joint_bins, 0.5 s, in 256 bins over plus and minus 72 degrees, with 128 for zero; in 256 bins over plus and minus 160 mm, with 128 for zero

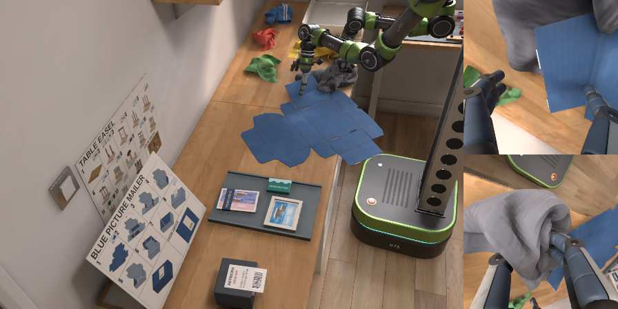R joints -12 -13 113 -16 -85 -104, 397 -130 56, -2 39 -92, -48 80 36, 0, tips 0 -12 146, 12 2 146, -12 1 147. L joints -29 22 69 -21 -104 -29, 578 -1 48, 34 -15 -93, -46 83 -30, 124, tips 0 77 142, 12 -64 146, -12 -64 147. Torso joints 682. Base. Camera 118 1621 1221, 33 -64 -70, -92 -38 -10

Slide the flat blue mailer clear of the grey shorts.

128 128 128 128 128 128 0 128 128 128 128 128 128 128 128 128 126 135 117 125 123 131 230 128 117 132 128 128 128 128 128 128 128 128 128 128
